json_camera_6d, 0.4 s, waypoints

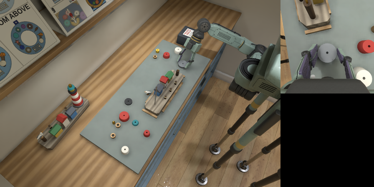R 272 -197 1278, -35 77 53, -67 -60 43, 59. Base. Camera 977, -1 -57 -82
{"arm": {"position": [0.272, -0.197, 1.278], "rotation": [-0.651, 0.208, -0.730, -0.673, -0.604, 0.427], "gripper": 0.059}, "base": [0.000, 0.000, 0.000]}

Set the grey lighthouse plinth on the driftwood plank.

{"arm": {"position": [0.258, -0.219, 1.210], "rotation": [-0.651, 0.209, -0.730, -0.672, -0.605, 0.427], "gripper": 0.047}, "base": [0.000, 0.000, 0.000]}
